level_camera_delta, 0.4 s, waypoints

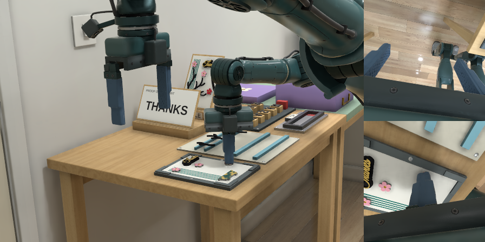R 96 395 1127, 0 100 0, 100 0 2, 0. L -73 188 798, 0 100 0, 57 0 82, 110. Base. Camera 420, -1 26 97, 100 4 0

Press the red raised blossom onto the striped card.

R499478508500495500500 L500500500 B500500500
